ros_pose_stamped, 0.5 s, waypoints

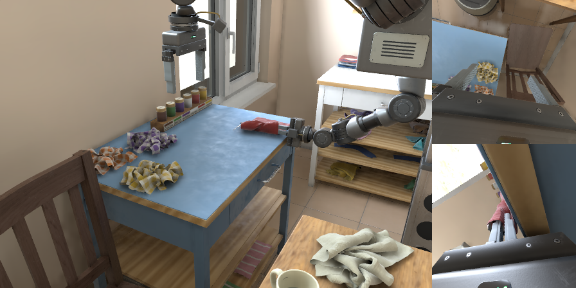R 485 -188 787, 100 5 0, -1 24 -97, 5. L 468 427 1137, 0 0 -100, 0 100 0, 110. Base. Camera -41 1144 1385, 46 -78 -43, -86 -51 -1
right_pose: {position: {x: 0.4846, y: -0.1885, z: 0.7869}, orientation: {x: -0.451, y: 0.545, z: -0.421, w: 0.567}}
right_gripper: {position: 0.0052}
left_pose: {position: {x: 0.4679, y: 0.4267, z: 1.1370}, orientation: {x: 0.000, y: -1.000, z: 0.000, w: 0.000}}
left_gripper: {position: 0.1100}
base: {forward: 0.0000, left: 0.0000, turn_left: 0.000}

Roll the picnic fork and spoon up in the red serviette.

right_pose: {position: {x: 0.4839, y: -0.1949, z: 0.7872}, orientation: {x: -0.344, y: 0.619, z: -0.317, w: 0.631}}
right_gripper: {position: 0.0000}
left_pose: {position: {x: 0.4678, y: 0.4266, z: 1.1370}, orientation: {x: 0.000, y: -1.000, z: 0.000, w: 0.000}}
